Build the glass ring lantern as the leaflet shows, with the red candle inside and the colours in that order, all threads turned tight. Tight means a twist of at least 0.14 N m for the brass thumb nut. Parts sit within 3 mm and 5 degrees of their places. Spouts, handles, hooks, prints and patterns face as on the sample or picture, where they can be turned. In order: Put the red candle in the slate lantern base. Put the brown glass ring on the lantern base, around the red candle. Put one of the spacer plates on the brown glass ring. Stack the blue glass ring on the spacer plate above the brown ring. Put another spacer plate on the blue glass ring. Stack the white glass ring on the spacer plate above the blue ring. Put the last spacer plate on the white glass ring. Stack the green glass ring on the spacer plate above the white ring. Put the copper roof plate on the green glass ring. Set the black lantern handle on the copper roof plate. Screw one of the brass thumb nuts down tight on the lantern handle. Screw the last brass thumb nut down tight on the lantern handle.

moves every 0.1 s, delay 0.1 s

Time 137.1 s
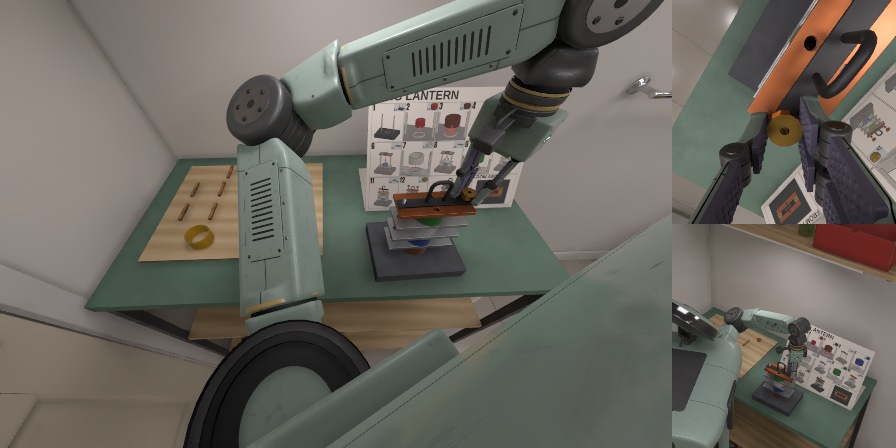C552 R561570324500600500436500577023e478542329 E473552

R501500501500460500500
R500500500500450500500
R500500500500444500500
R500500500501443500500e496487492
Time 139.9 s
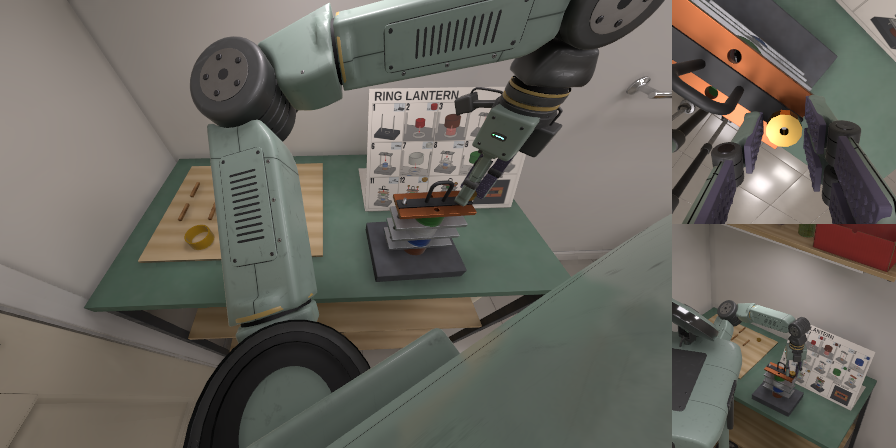C552 R561570324500600500576500565031e474531323 E473552

R500500500500539500500
R500500500500550500500
R500500500500556500500e507517509
R500500500500557500500e505512506
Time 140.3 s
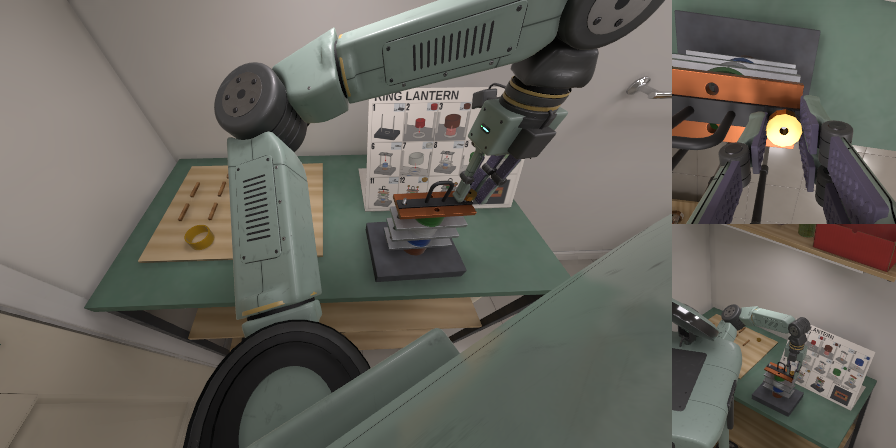C552 R561570324500600500600500509024e476538327 E473552

R500500500500556500493e501502501
R500500500499556500500e501501501
R500500500500557500500e501501501
R500500500500557500500e501500500
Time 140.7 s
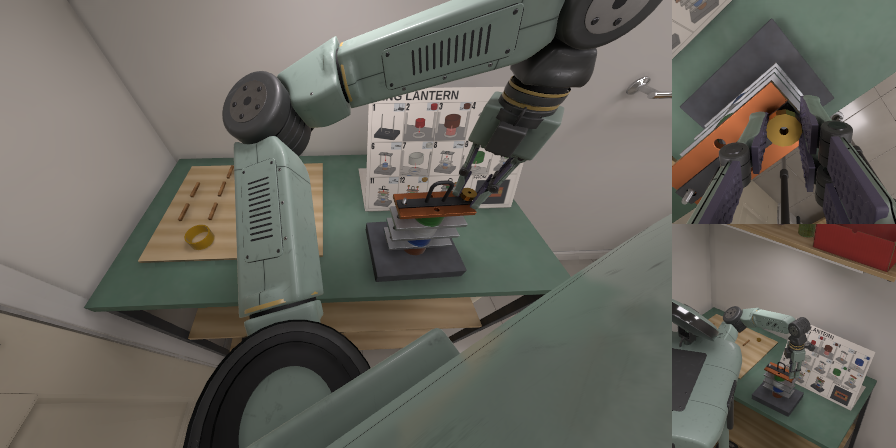C552 R561570324500600500574500433023e477541329 E473552

R500500500500556500504e500499499
R500500500500556501500e500498499
R500500500500557501500e500498499
R500500500500557500500e502501501
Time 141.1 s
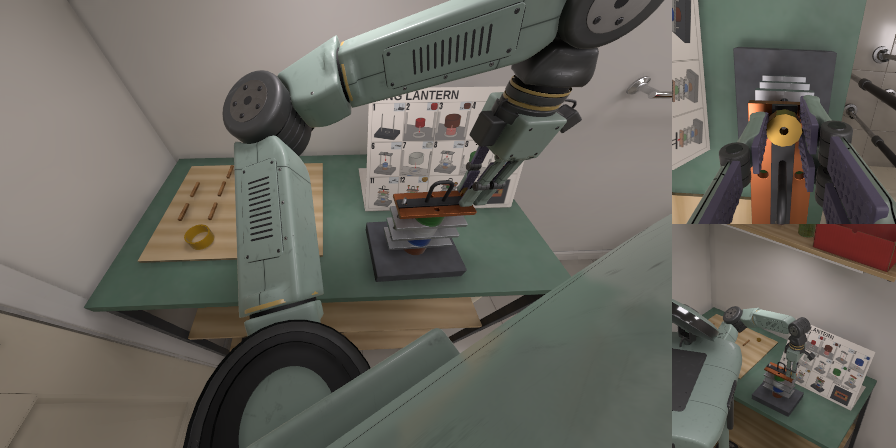C552 R561570324500600500512500401023e477541329 E473552

R500500500500556500500e500500500
R500500500500557500500e502501501
R501500500500557500500e501500500
R501500500500557501500e501499500
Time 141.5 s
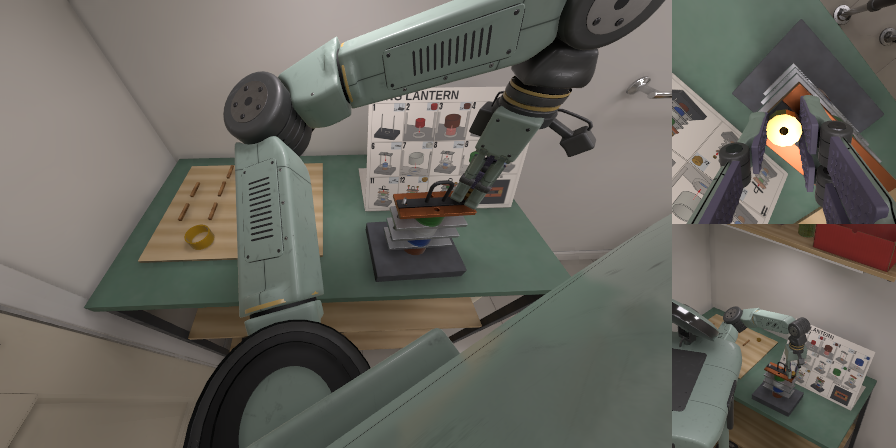C552 R561570324500600500427500431023e477541329 E473552

R501500500500557501500e501498499
R501500500500557500500e500498499
R501500500499557500500e499498499
R501500500500557500500e501502501
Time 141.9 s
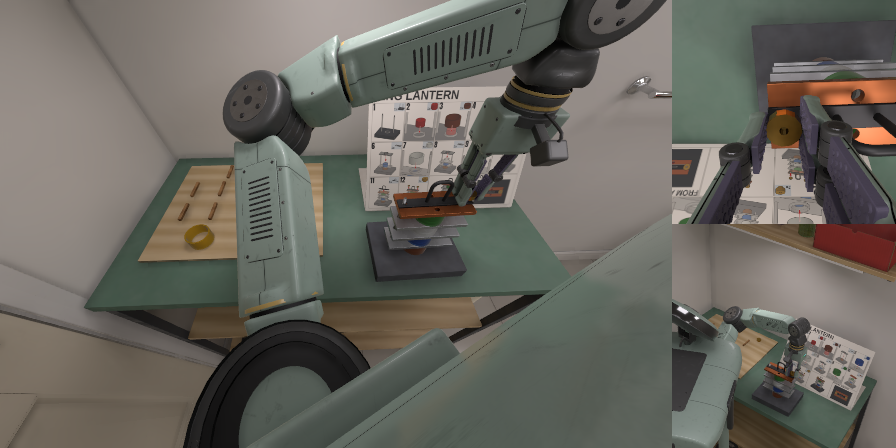C552 R561570324500600500400500496023e477541329 E473552

R501500500500556500500e501500500
R501500500500554500500e502504502
R501500500500535500500
hold
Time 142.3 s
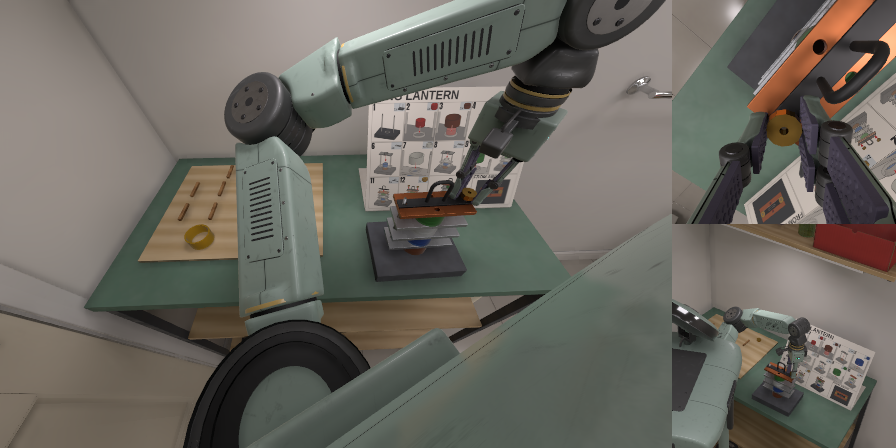C552 R561570324500600500434500575023e477542329 E473552

hold
hold
R501500500500488500510
R501500500500475500508
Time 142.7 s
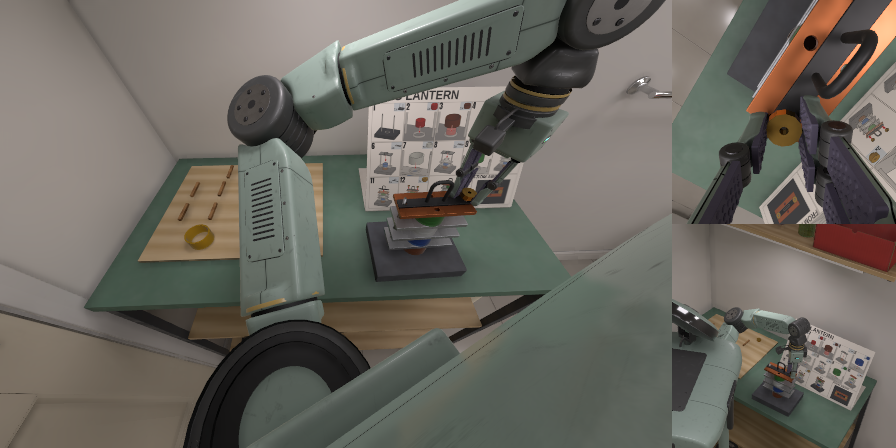C552 R561570324500600500436500577023e478543330 E473552

R501500500500460500500
R500500500500449500500
R500500500500444500500
R500500500500444500500e495487492
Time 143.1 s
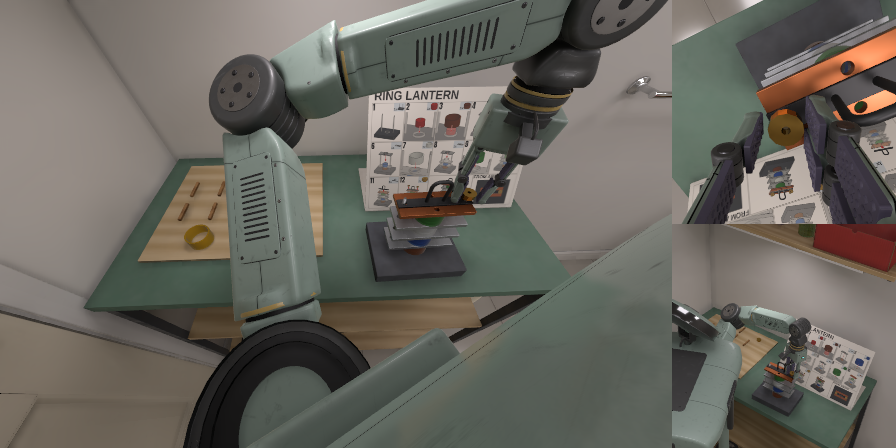C552 R562570324499600500403499526032e476536326 E473552

R500499500500443499500e498497498
R500500501500443499500e499500500
R500500501501443500500e500500500
R500500500500444500500e501500500
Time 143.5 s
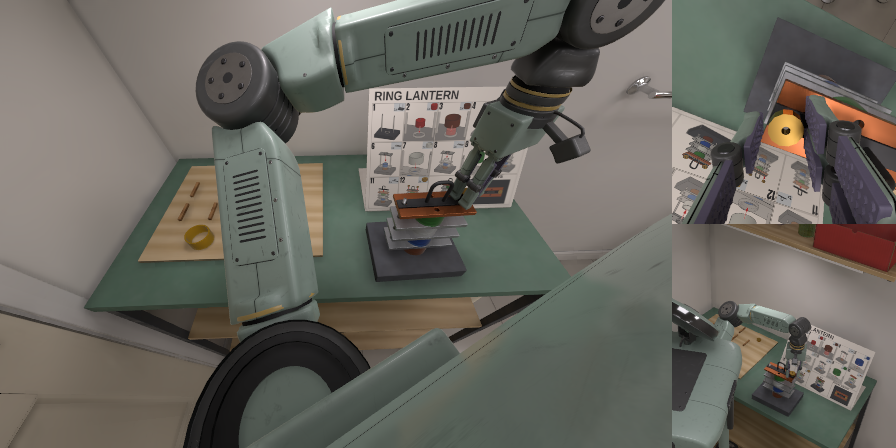C552 R562570324500600500416500446032e474533324 E473552

R500500500500443500500e500500500
R500500500500444500500e500500500
R500500500500444500500e501504502
R500500500500443500500e499500500
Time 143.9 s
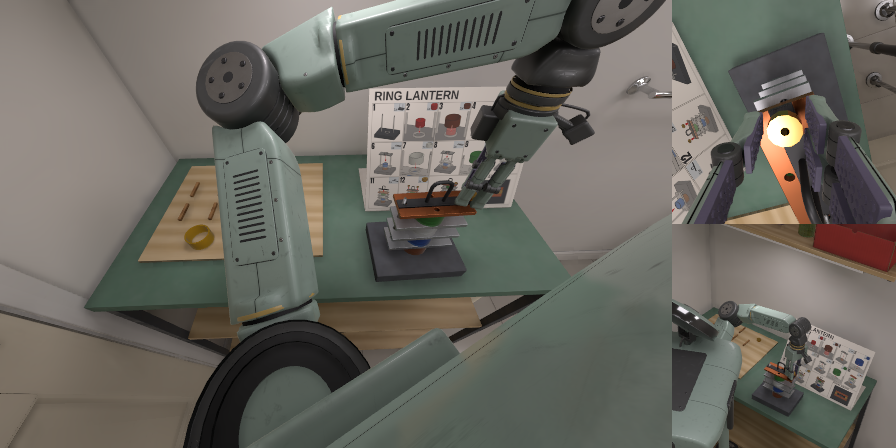C552 R562570324500600500482500402032e475532324 E473552

R499500500500443500500e499499499
R499500499501443500500e500502501
R500500499500443500500e499500500
R500500500500444500500e499498499
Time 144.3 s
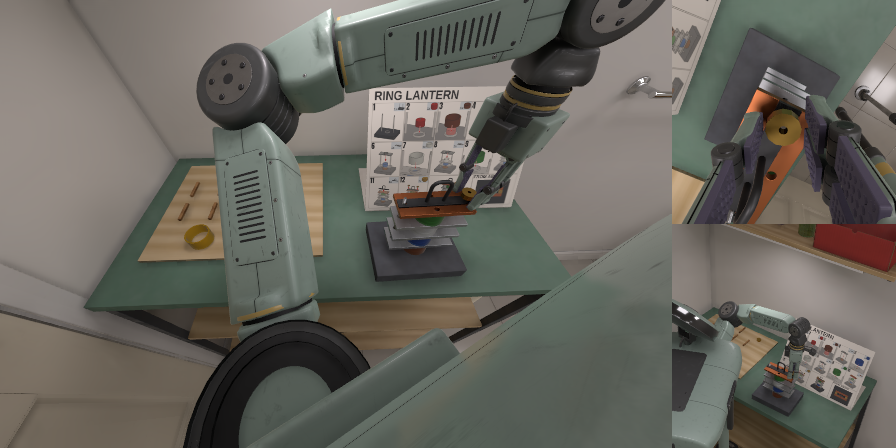C552 R561570324500600500560500420032e474533324 E473552

R500500500500443500500e500501501
R500500500500444500500e500499499
R500500500500443500500e500498499
R500500500500444500500e501502501
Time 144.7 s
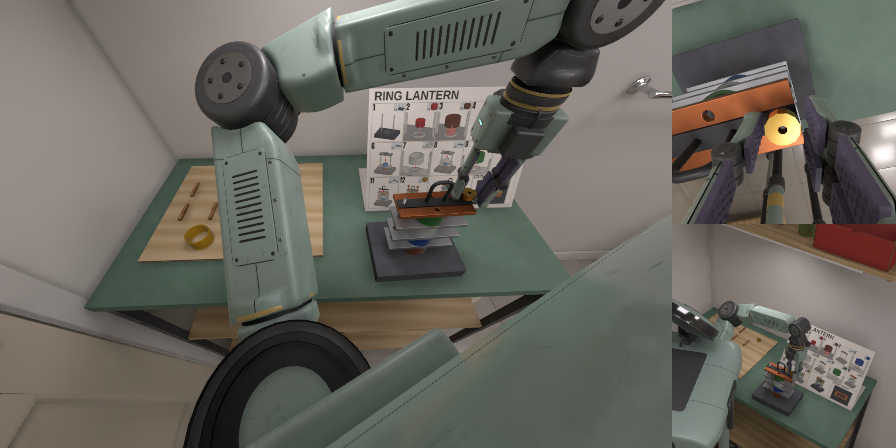C552 R562570324500600500600500490032e474532324 E473552

R500500500500443500500e501504503
R500500500500447500500e500500500
R500500500500466500500
R500500500500487500500
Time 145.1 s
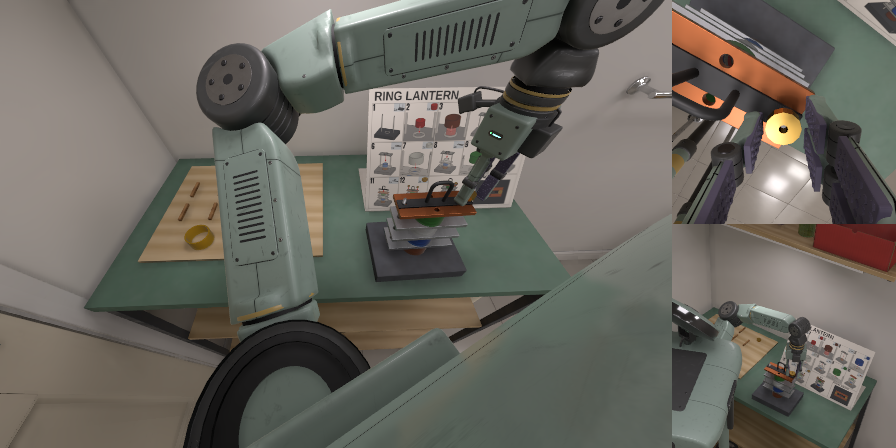C552 R561570324500600500582500557032e474533324 E473552

R500500500
hold
R500500500500502500487
R500500500500512500500
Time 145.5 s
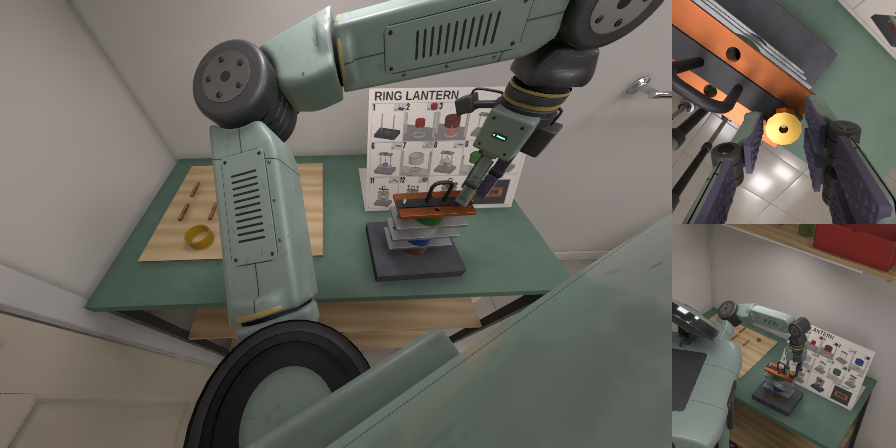C552 R562570324500600500575500566032e474532323 E473552

R500500500500524500500e504513508
R500500500500539500500
R500500500500550500500
R500501501500555500500e506516509
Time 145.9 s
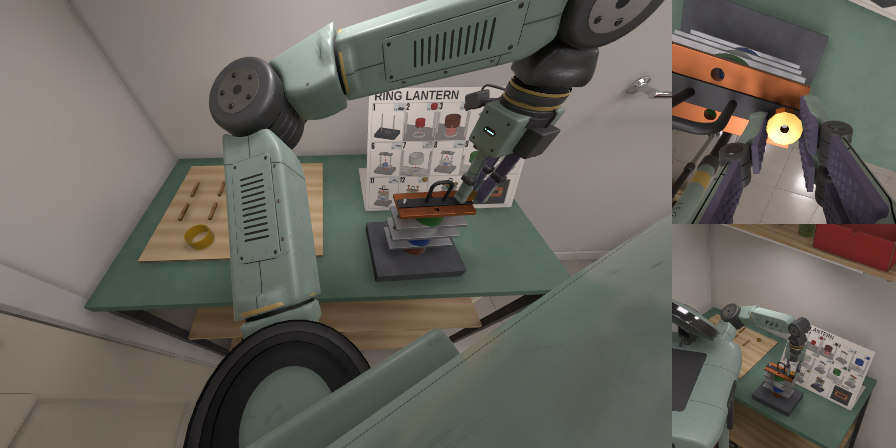C552 R561570324500600500596500529023e475537326 E473552

R500501501500556500493e504511506
R500501501500556500504e501502501
R500501501500556500500e498497498
R501501501500556500500e500500500
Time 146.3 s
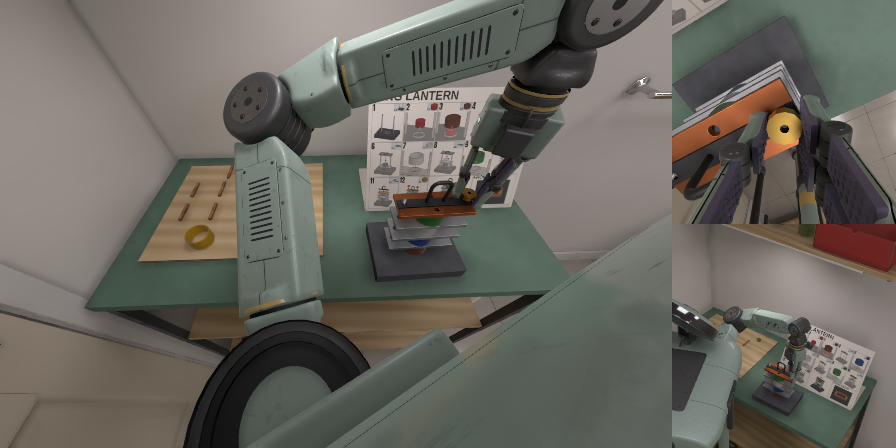C552 R561570324500600500591500458023e477541329 E473552

R501501501500556500500e500500500
R501501500500557500500e500502501
R501501500500556500500e500502501
R501501500500557500500e499501500
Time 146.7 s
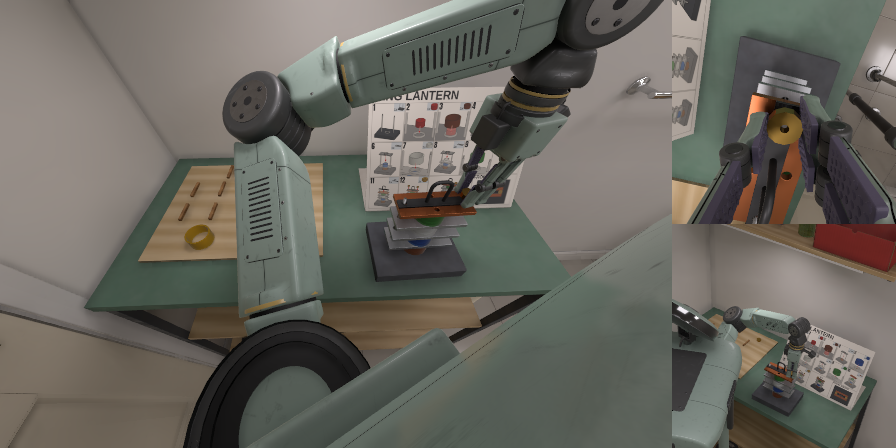C552 R561570324500600500532500405023e477541329 E473552

R501501500500557500500e499499499
R501501500499557500500e499499499
R501501499499556500500e499498499
R501501499500556500500e501502501
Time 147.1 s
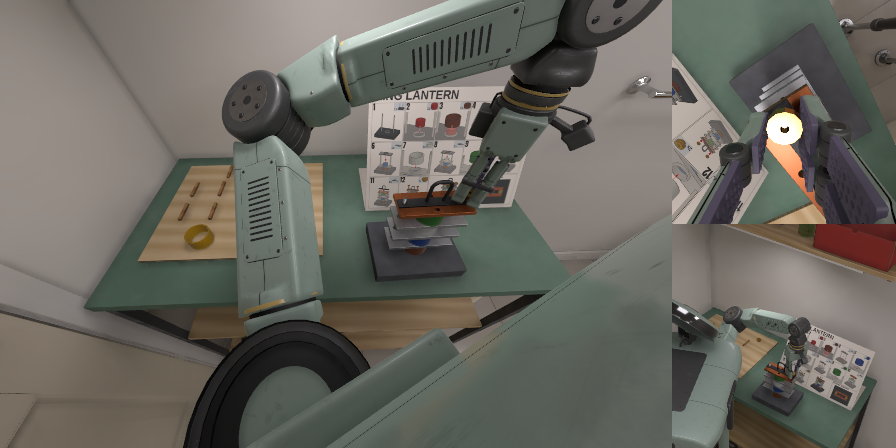C552 R561570324500600500451500413023e477541329 E473552

R501501499500558500500e500501501
R501501498499558500500e502503502
R500501498499557500500e500501501
R500501498499556500500e500500500
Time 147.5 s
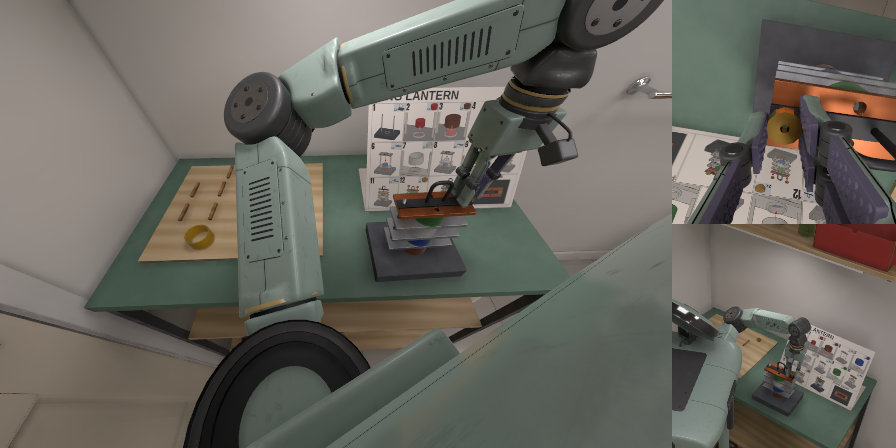C552 R561570324500600500401500487023e477541329 E473552

R500501498499556500500e500499499
R500501498499557501500e500498499
R499501498499553501500e501500500
R499500498500535500500
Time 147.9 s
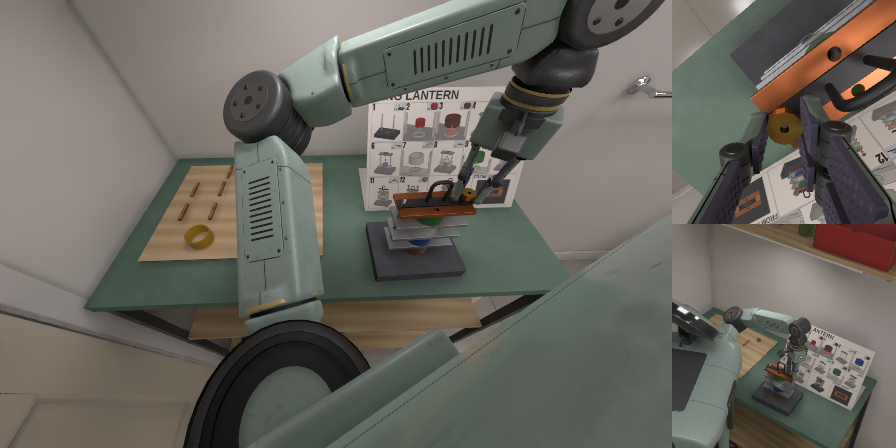C552 R562570324500600500422500563023e477541329 E473552

hold
hold
hold
R500500500500500500500
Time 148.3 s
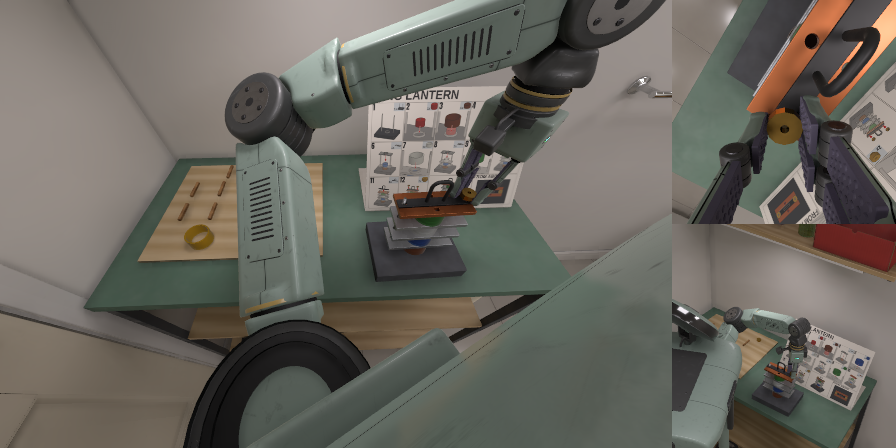C552 R561570324500600500437500578023e477542329 E473552

hold
hold
hold
R499500499499488501510
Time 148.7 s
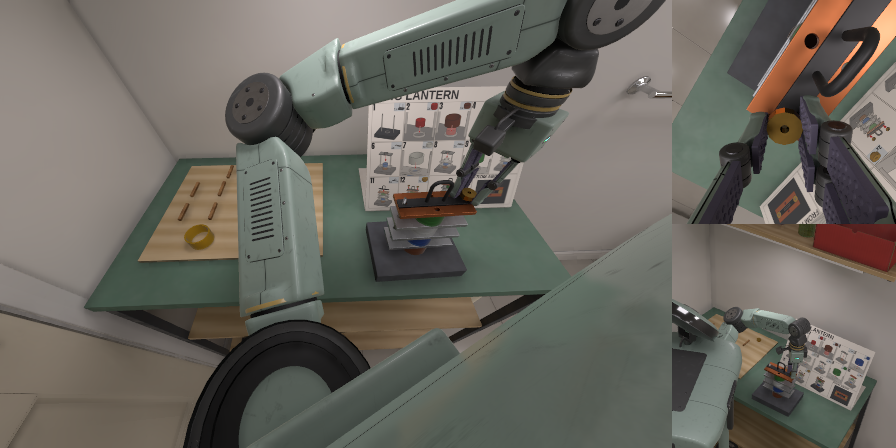C552 R562570324500600500437500578023e478542329 E473552

R499501499499475501508
R499501499500460500500
R500500500501449500500
R500500500500444500500e493482489
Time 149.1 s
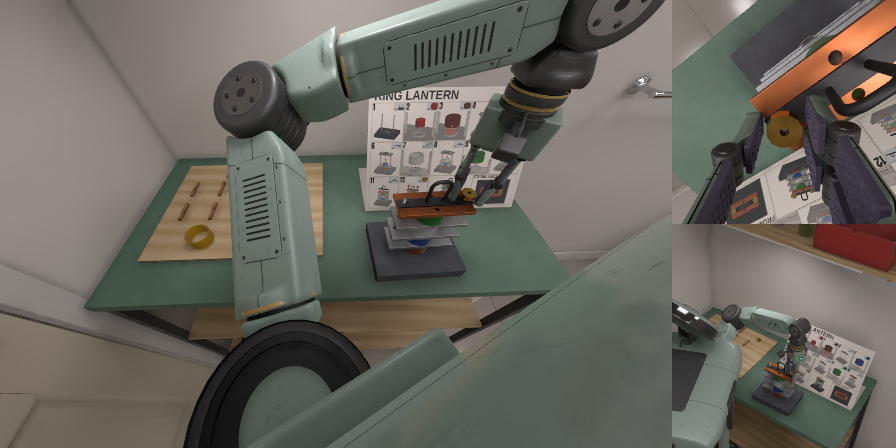C552 R561570324500600500410500544031e476538327 E473552

R500500500500444499500e495489493
R500500500500445499500e497498498
R499500500500444500500e499502501
R499500500500443500500e500503501
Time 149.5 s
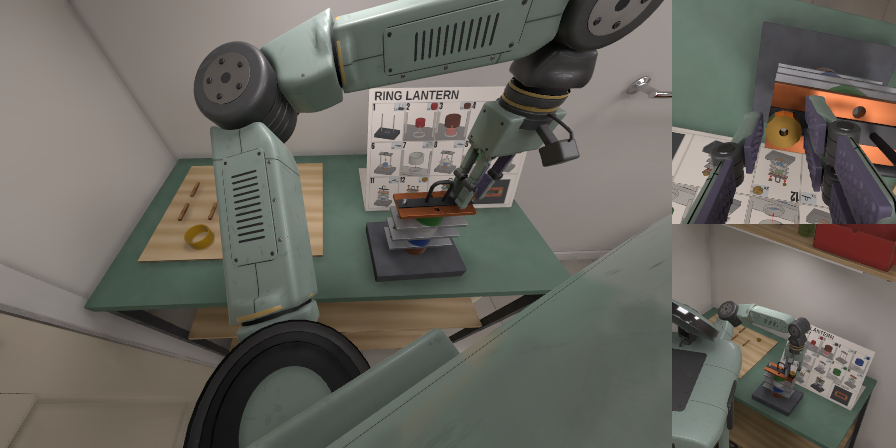C552 R561570324500600499406500465031e474532324 E473552

R500500501500443500500e499502501
R500500500500443500500e499500500
R500500500500444500500e499499499
R500500500501443500500e498499499
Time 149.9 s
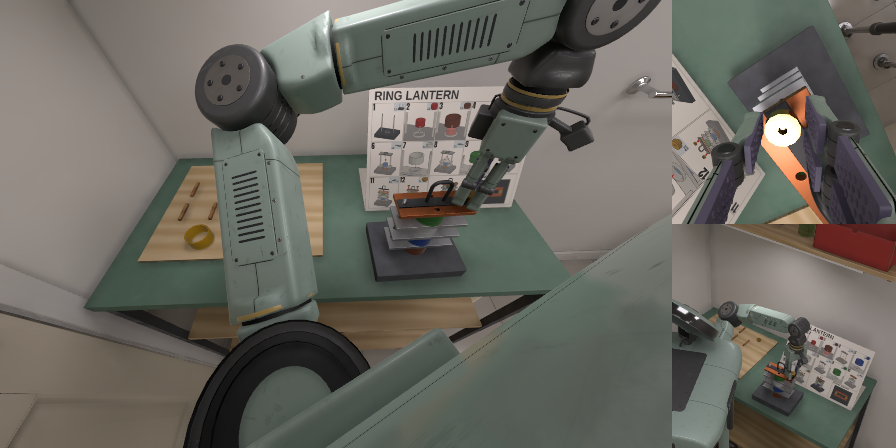C552 R561570324501600499462500407031e474533324 E473552

R499500500501443500500e499500500
R499500500500444500500e499500500
R500500500500444500500e500500500
R500500500500443500500e500499500
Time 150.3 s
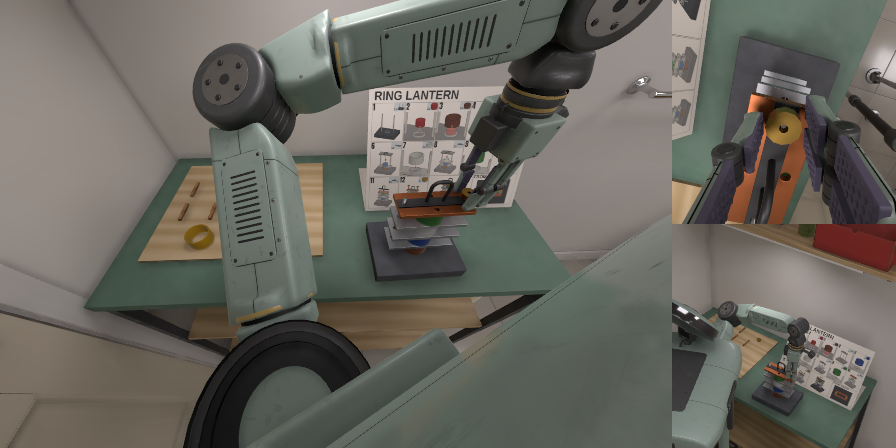C552 R561570324500600500533500406031e473533324 E473552

R500500500500444500500e500499499
R500500500500444500500e500500500
R500500500501444500500e501503502
R500500500501443500500e500499500
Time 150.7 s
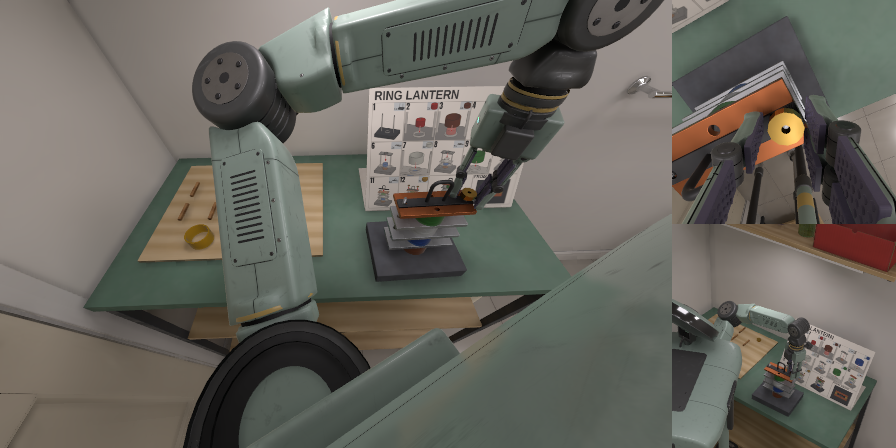C552 R561570324500600500592500460031e474532324 E473552

R500500499500443500500e500498499
R500500499500443500500e501501501
R500500500500447500500e500497498
R500500500500466500500
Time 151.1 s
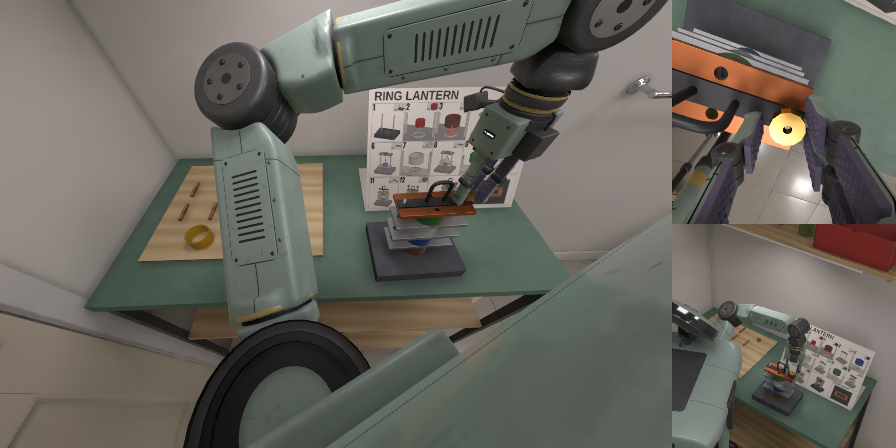C552 R561570324499600501587500550031e474533324 E473552

R500500500500488500500
hold
R500500500500500500500
hold
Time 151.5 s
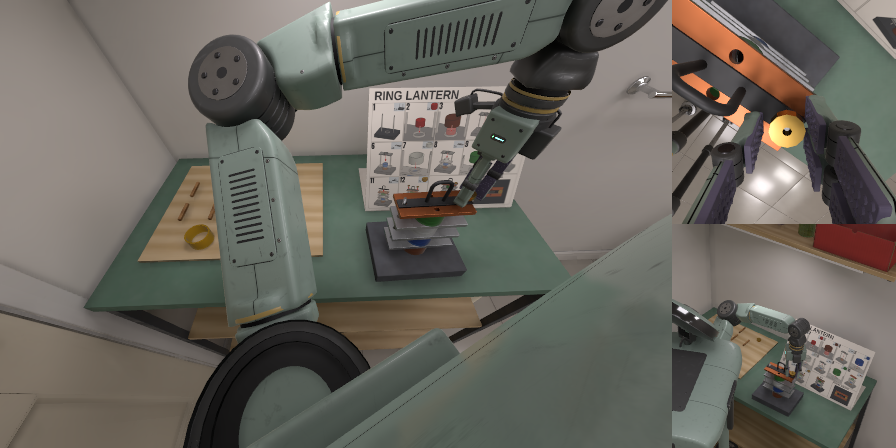C552 R561570324499600500575500566031e474531323 E473552

R500499500500502500487
R500500500500512500500
R500500500500524500500
R500500500500538500500e506520512
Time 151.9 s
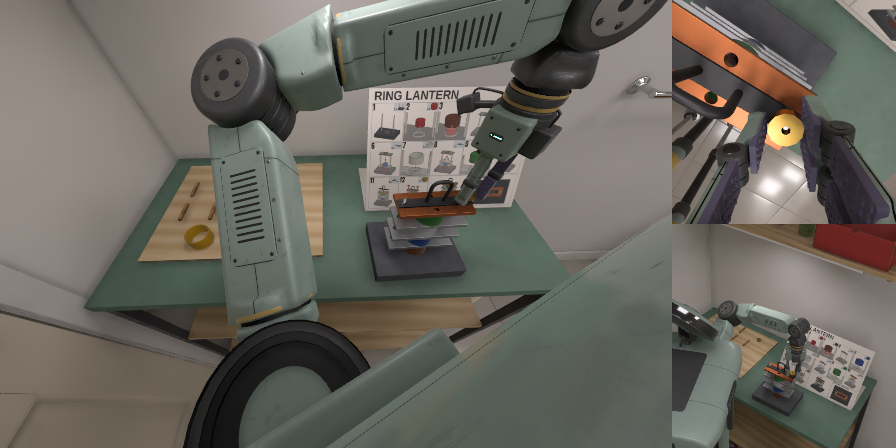C552 R561570324500600501579500561026e474532323 E473552

R499500500500550500500
R499500500499556500500
R500500500499556501493e504511506
R500500500500557500504e501502501
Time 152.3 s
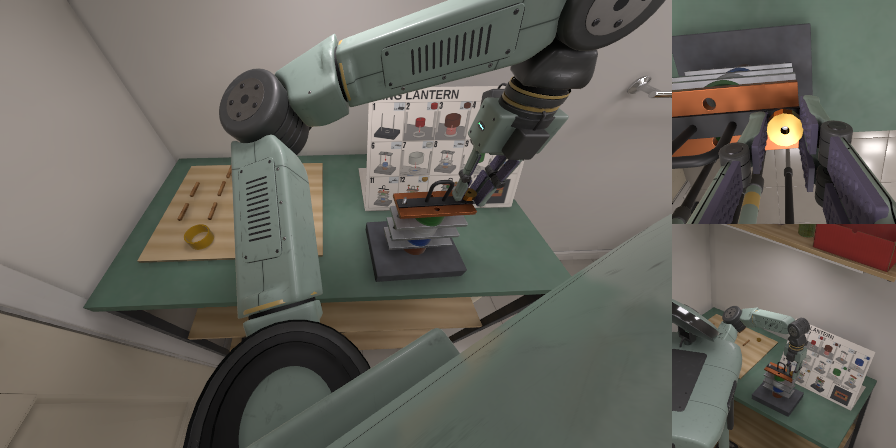C552 R561570324500600501599500488023e476540328 E473552

R500500500500556500500e500502501
R500499500500557500500e500500500
R500499500500557500500e499496498
R500499500500556500500e501500500
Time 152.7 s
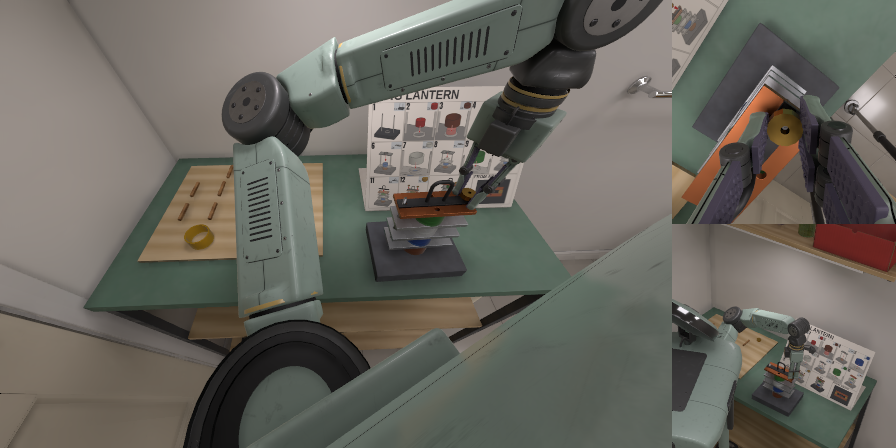C552 R561570324501600500559500419023e477541329 E473552

R501499500500556501500e501499500
R501499500500557501500e502501501
R501499499500556500500e502501501
R500499499499557500500e501500500
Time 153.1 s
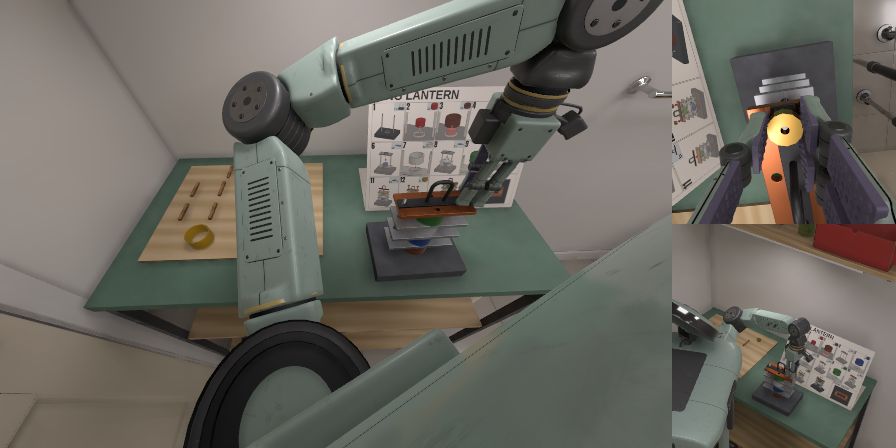C552 R561570324500600500481500402023e477541329 E473552

R500499499499557500500e502501501
R500499499500557500500e501499500
R500499499500557500500e500495498
R500499499500556501500e501498499
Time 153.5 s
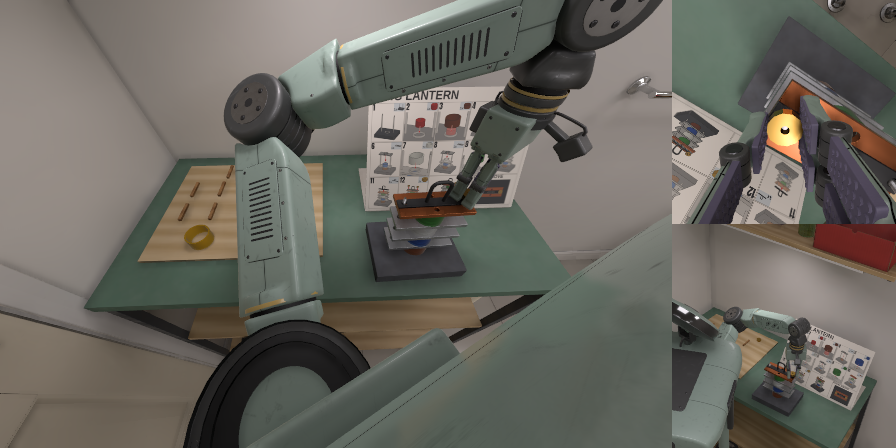C552 R561570324500600500415500448023e477542329 E473552

R500499499500556501500e501498499
R500499499500556501500e502501501
R500499499500557500500e500500500
R500499499499557501500e500499500
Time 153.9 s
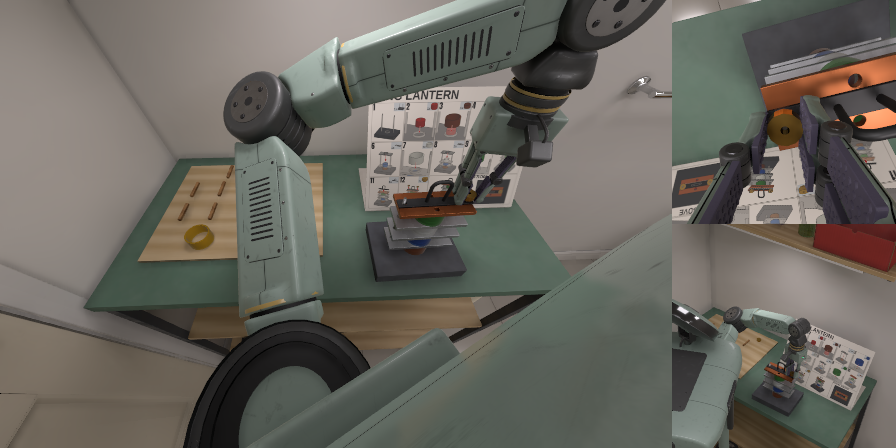C552 R561570324500600500404500527023e477541329 E473552

R500499499500553501500e503501501
R500499499500534500500
hold
hold
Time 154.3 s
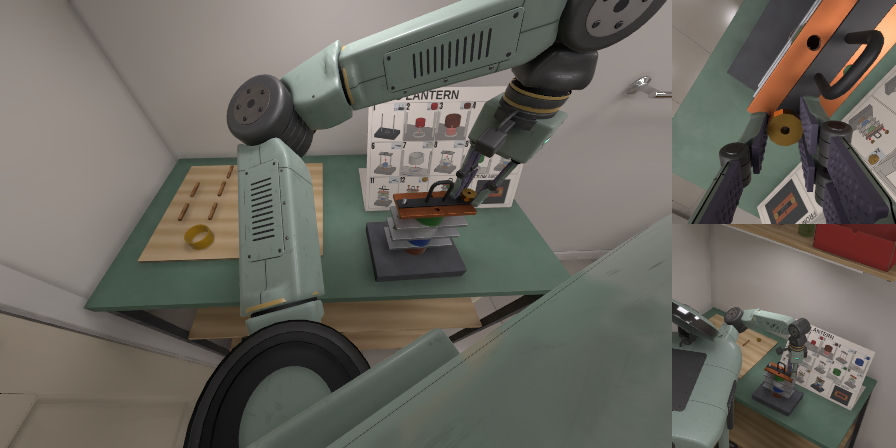C552 R561570324500600500437500578023e478542329 E473552

hold
R500499500500488500510
R500498500500475500508
R499499500500460500500e492480489
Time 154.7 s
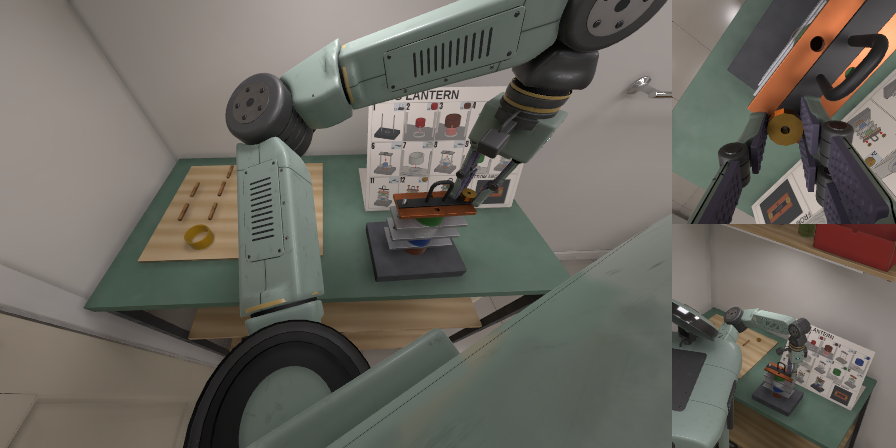C552 R562570324500600500429500570027e478542329 E473552

R500500500500450500500
R500500500500444500500e494482489
R500499501500443500500e496489493
R500500501500443499500e498498498
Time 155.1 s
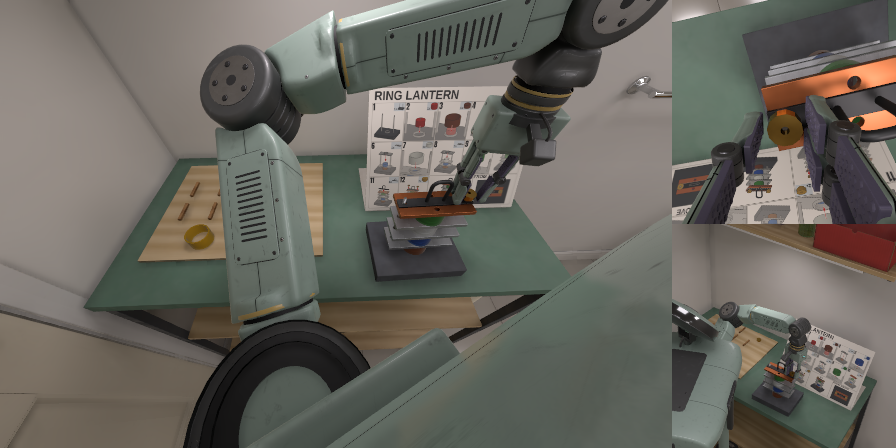C552 R561570324499600500400499504031e475533325 E473552

R500500500500444499500e499503502
R499500500500445500500e499499500
R499500500500444500500e499499499
R500500500500443500500e500502501
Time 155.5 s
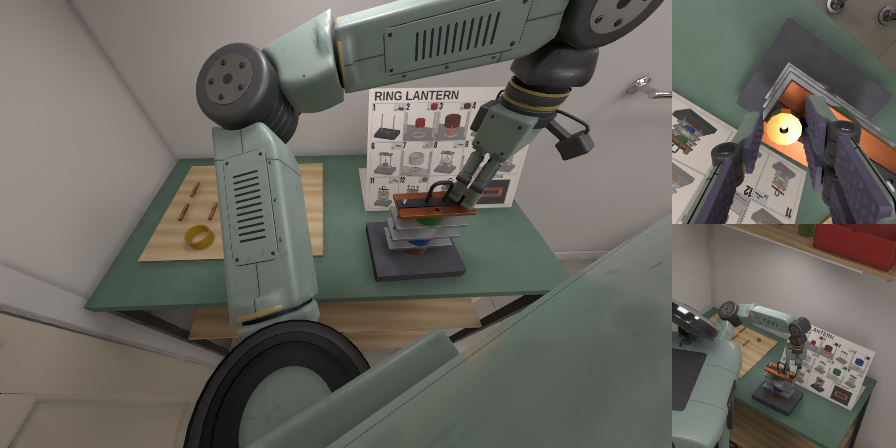C552 R561570324500600500428500430031e474533324 E473552

R500500501500443500500e499499499
R500500501500443500500e499499499
R499500500501444500500e500502501
R499500499500444500500e499499499
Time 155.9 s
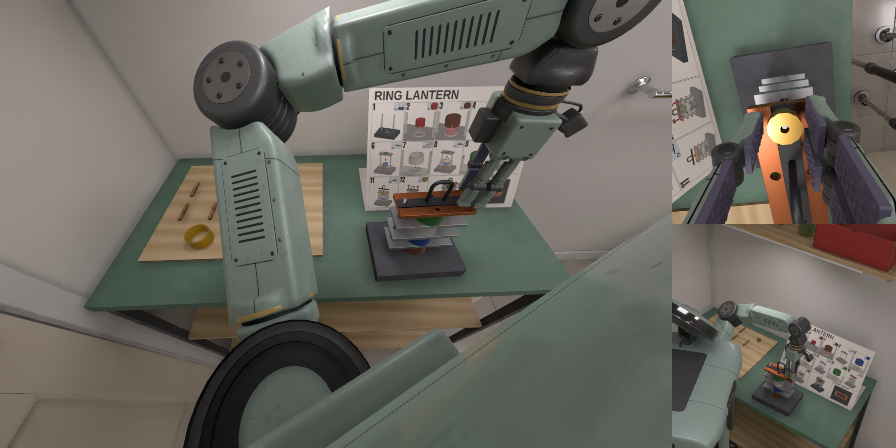C552 R561569324500600500504500400031e474532324 E473552

R500500500500444500500e499498499
R500500500500442500500e500501501
R500500500500444500500e501502501
R500500500500444500500e500501500
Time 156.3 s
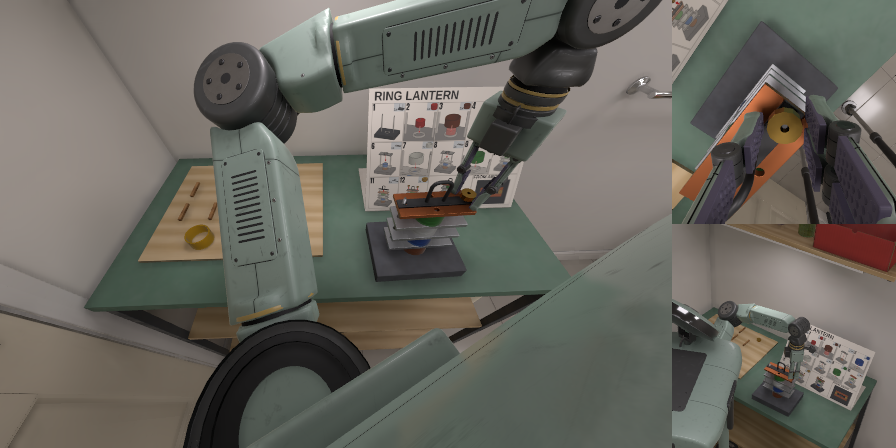C552 R561570324500600500575500434031e474533324 E473552

R500500500500443500500e500500500
R500500499500443500500e500499500
R500500499500443500500e500499500
R500500500501443500500e500499499
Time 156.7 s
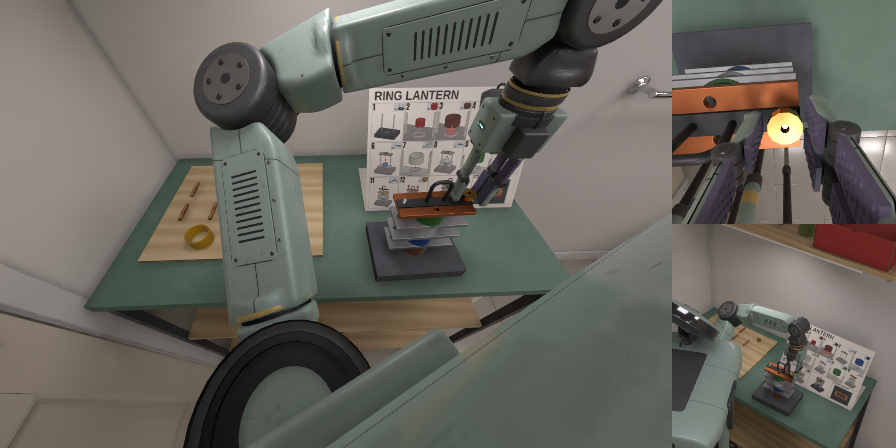C552 R561570324500600500600500500031e474533324 E473552

R500500500500448500500e500497498
R500500500500466500500
R500500500500487500500
hold
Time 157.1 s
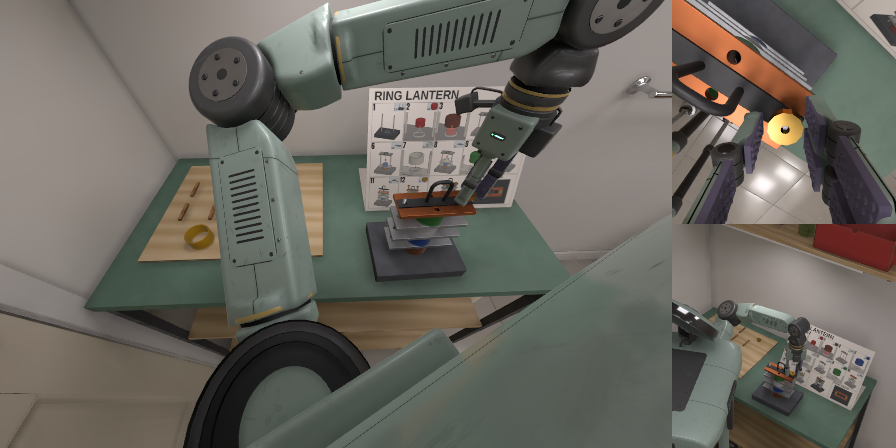C552 R561570324500600500575500566031e474531323 E473552

hold
hold
hold
R500499500
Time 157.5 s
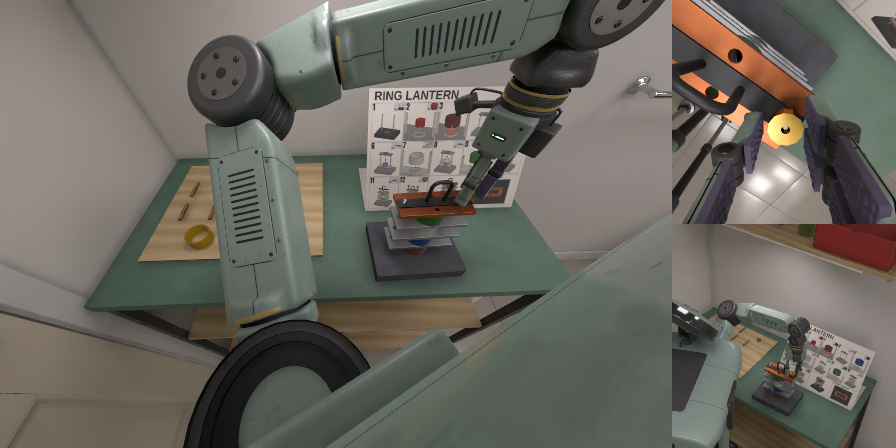C552 R561570324500600500575500566031e473531323 E473552

hold
R500499500
hold
hold
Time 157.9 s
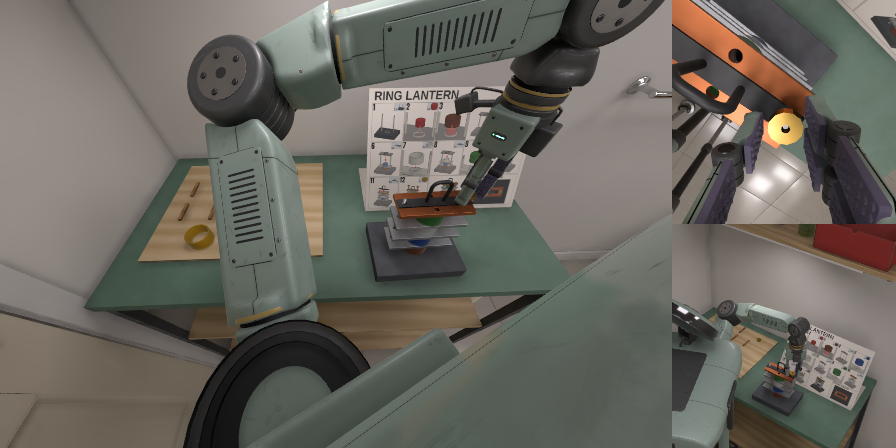C552 R561569324500600500575500566031e473531323 E473552

hold
R500500500500511500487
R500500500500525500500
R500501500500540500500e507521513
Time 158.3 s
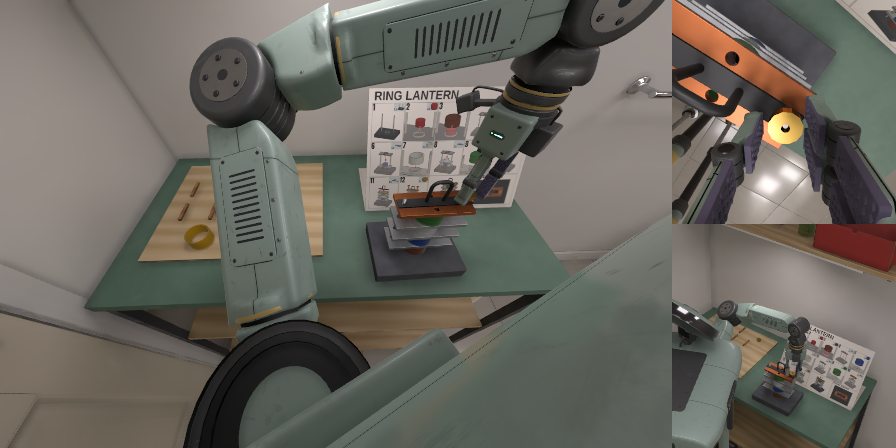C552 R561569324500600500579500562031e474531323 E473552

R500501500500550501500
R500501500500555501500
R500502500499557500500e504513507
R500502500499557500492e501504502
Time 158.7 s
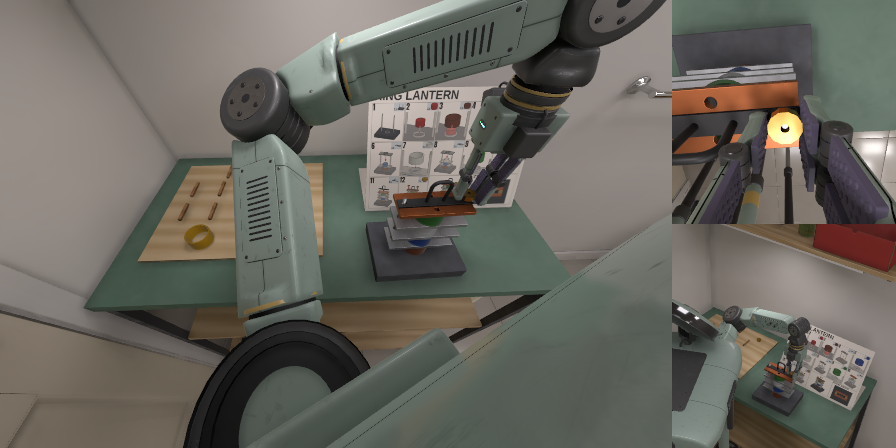C552 R561569324500600501599500489024e477540328 E473552

R500502500500557500500e499501500
R500502500500556500500e499500499
R500502500500556500500e499499499
R501503500500556501500e501502501
